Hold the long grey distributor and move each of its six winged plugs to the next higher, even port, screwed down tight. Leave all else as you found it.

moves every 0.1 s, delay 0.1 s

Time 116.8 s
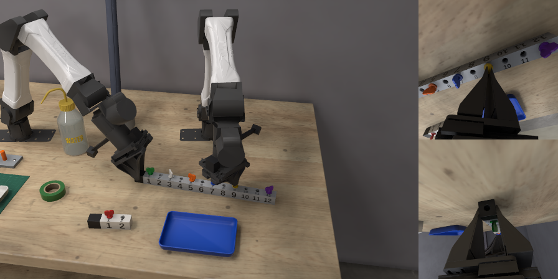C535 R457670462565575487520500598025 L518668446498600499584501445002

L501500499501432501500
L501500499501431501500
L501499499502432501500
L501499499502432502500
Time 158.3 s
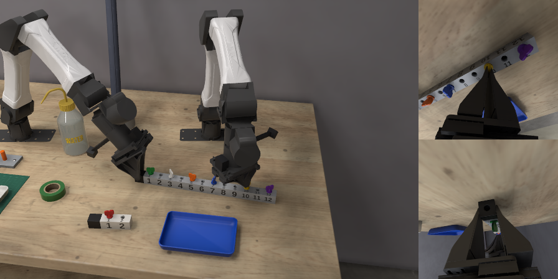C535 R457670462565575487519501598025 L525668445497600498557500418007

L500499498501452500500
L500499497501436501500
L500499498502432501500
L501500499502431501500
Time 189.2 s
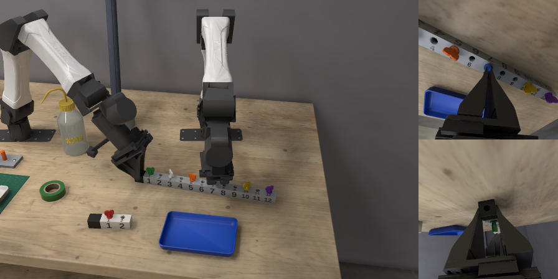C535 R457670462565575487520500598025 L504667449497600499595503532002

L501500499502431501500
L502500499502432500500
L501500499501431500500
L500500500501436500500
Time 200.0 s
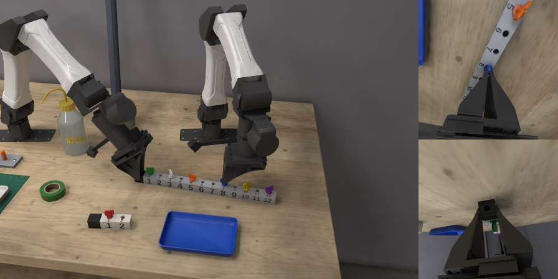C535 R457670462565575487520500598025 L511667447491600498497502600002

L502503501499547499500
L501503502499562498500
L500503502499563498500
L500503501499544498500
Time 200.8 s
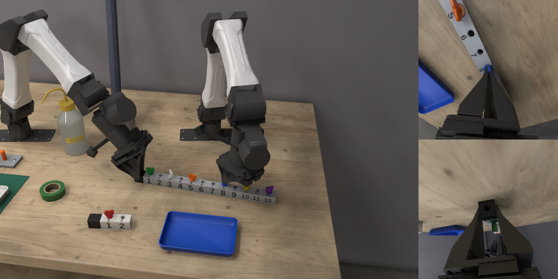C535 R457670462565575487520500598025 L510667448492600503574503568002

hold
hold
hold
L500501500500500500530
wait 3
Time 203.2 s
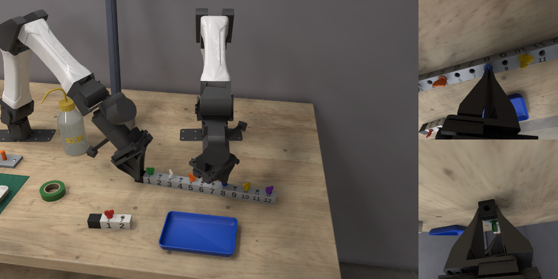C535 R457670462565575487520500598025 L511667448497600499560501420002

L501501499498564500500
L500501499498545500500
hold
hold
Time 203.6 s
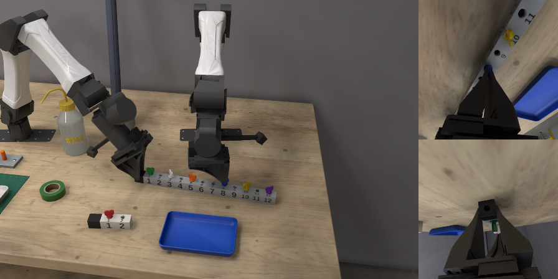C535 R457670462565575487520500598025 L511668448497600499504499400002

L500501500500501500500
hold
L500501500500497500530
L499500499500476501500
L499500499501452501500
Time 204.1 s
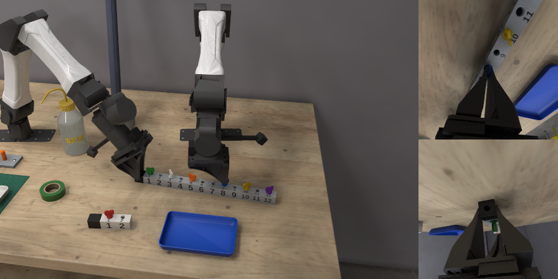C535 R457670462565575487520500598025 L511668448497600499513500401028

L499499498502436501500
L499500499502431501500
L499500499502431500500
L499499499502431501500
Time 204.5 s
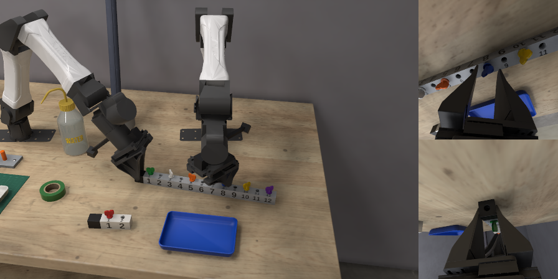C535 R457670462565575487520500598025 L511667448497600499583502444032

L500499498502430501500
L501499499502430501500
L502500499502431501500
L502500500502431501500
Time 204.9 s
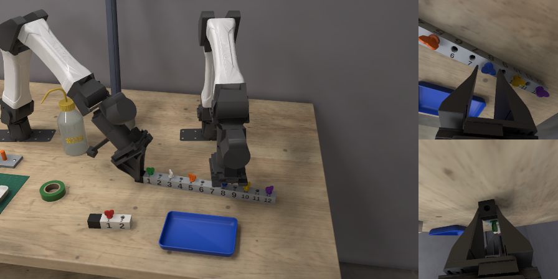C535 R457670462565575487520500598025 L511667447497600498595503531032

L501500500502431501500
L500499500502431501500
L500499500502431501500
L500499500501435501500
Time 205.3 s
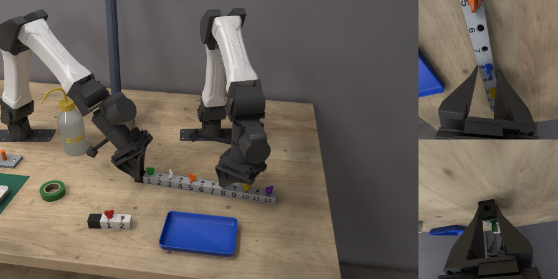C535 R457670462565575487520500598025 L511667447497600499546502589032

L500500499501455500500
L500500499500479500500
hold
hold
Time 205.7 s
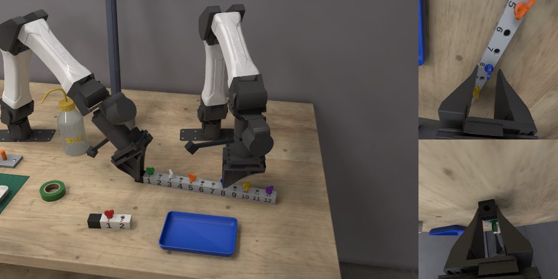C535 R457670462565575487520500598025 L511667447497600498497502600032

L500500500500502500468
L500499501500507500500
L501500500499527499500
L502501500498549499500
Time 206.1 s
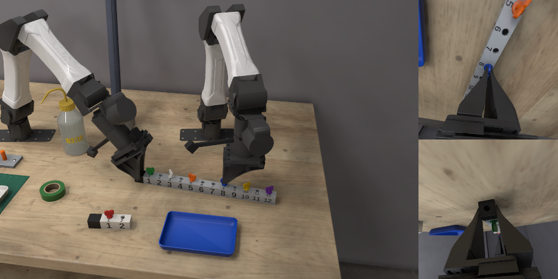C535 R457670462565575487520500598025 L511667447498600499510502599003

L502501499498563499500
L501501499498568499500
L501501499498569498500
L500501499498569498500
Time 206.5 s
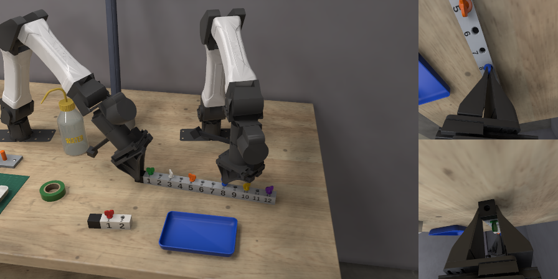C535 R457670462565575487520500598025 L511667448497600499581503559002

L500501499498569499500
L499501499498569499500
L499501499498569499500
L499502499498568499500
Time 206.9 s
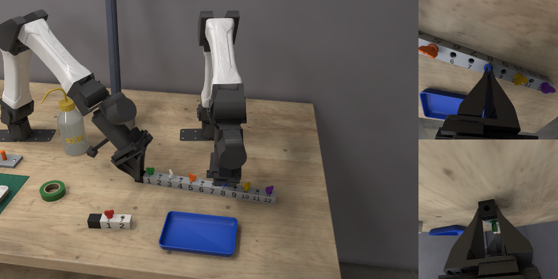C535 R457670462565575487520500598025 L511667448497600499599503485002

L499502500498568500500
L499502500498568500500
L500501500498569500500
L501501500498565500500
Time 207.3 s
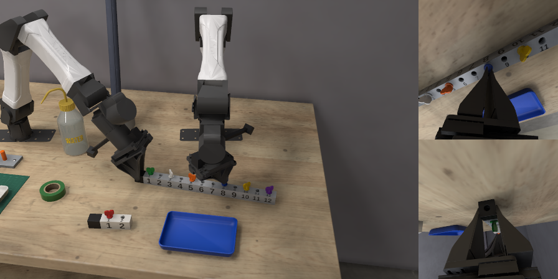C535 R457670462565575487520500598025 L511668448497600499541501409002

L501501500498544500500
L500501500499521500500
hold
hold
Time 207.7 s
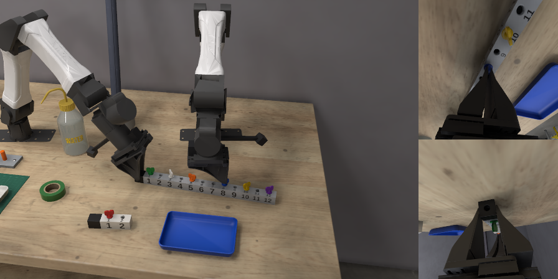C535 R457670462565575487520500598025 L511668448497600499503499400002

L500501499501475500530
L499500498501450500500
L499499498502434500500
L499499499502431500500
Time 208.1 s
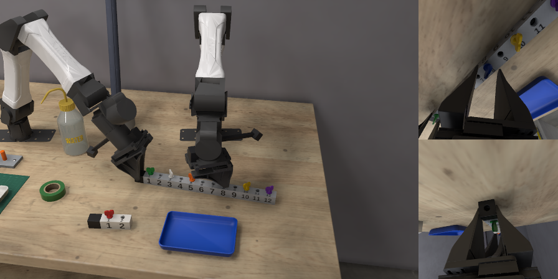C535 R457670462565575487520500598025 L510668447497600499551501414032

L501500499502431501500
L501500499502431501500
L502499499502431500500
L502499500502431500500
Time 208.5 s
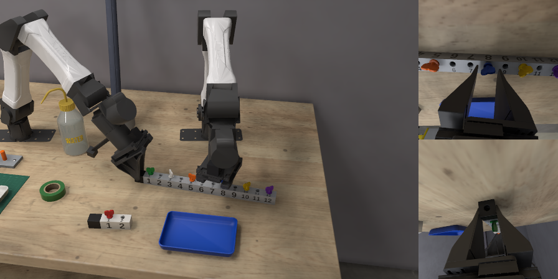C535 R457670462565575487520500598025 L511668447497600499599503486032

L502499500502430501500
L501499500502430501500
L501499500502431501500
L501499500502431501500
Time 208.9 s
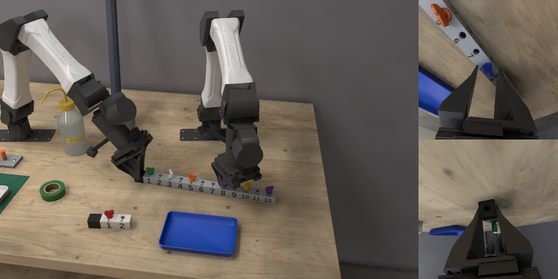C535 R457670462565575487520500598025 L511667447497600499580503560032

L500499500502431501500
L499499500501434501500
L499499500501455500500
hold
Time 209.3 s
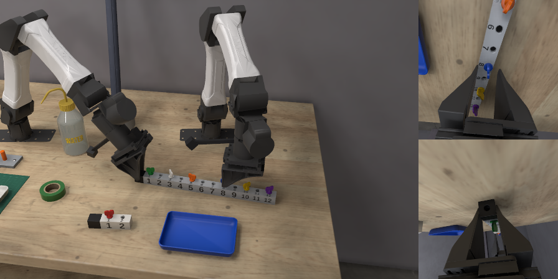C535 R457670462565575487520500598025 L511667447497600499502501600032

L500500499
hold
L500500500500500500468
L500500500500502500500
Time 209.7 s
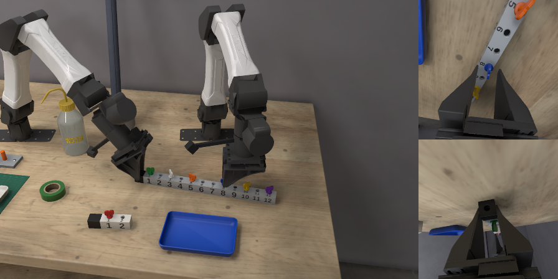C535 R457670462565575487520500598025 L511667447497600499497501600023

L501500500499507500500
L502501500499527499500
L501501500499550499500
L501501499498564499500
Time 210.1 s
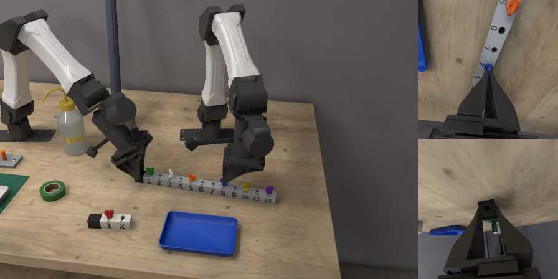C535 R457670462565575487520500598025 L511667447497600498518502598002

L501502499498568499500
L501502499498568498500
L500502499498568499500
L500501499498568499500
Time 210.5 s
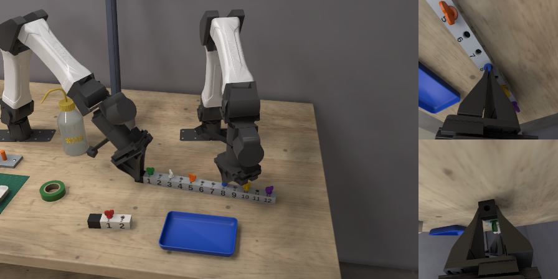C535 R457670462565575487520500598025 L511667447497600499592503540002

L500501499498569499500
L499502499498569499500
L499502500498569499500
L499502500498569500500
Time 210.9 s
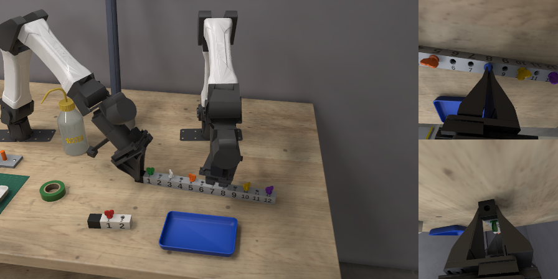C535 R457670462565575487520500598025 L511667448497600499593502464002

L499501500498569500500
L500501500498568500500
L501501501498565500500
L501501500498545500500
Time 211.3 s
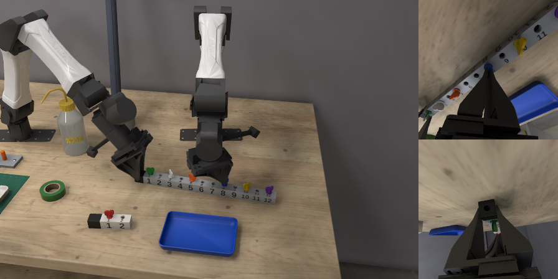C535 R457670462565575487520500598025 L511668448497600499521500402002

L500501500
hold
hold
L500500500501476500530
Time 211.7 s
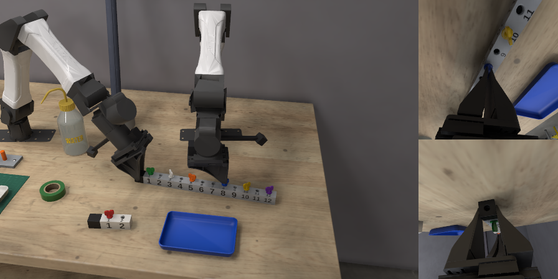C535 R457670462565575487520500598025 L511668448497600499504499400002

L499500499502451500500
L499500499502434500500
L500500499502431500500
L501500499502430501500
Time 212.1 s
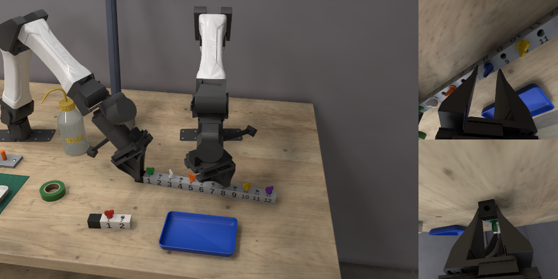C535 R457670462565575487520500598025 L510668448497600499560501420032

L501500499502430501500
L501500499502431501500
L501499500502431500500
L501499500502430500500
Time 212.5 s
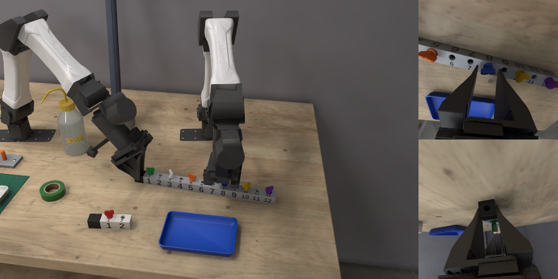C535 R457670462565575487520500598025 L511667447497600499600503508032

L501499500502430501500
L501499500501431501500
L501499500502431501500
L500500500502431501500
